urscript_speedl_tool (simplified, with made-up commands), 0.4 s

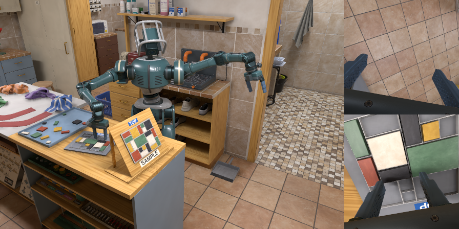R -449 848 1422, -1 100 0, -97 -1 25, 58. L 520 573 1515, 34 93 -14, 43 -28 -86, 110. Base. Camera 1756, 0 44 90, 100 0 0

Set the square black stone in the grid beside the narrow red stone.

right: speedl(in_tool([-0.109, 0.158, -0.015, 0.02, 0.00, 0.13]), a=5)
right: rq_move(113)
left: speedl(in_tool([0.000, 0.000, 0.000, 0.00, 0.00, 0.00]), a=5)
left: rq_move(0)
set_base([0.000, 0.000, 0.000])
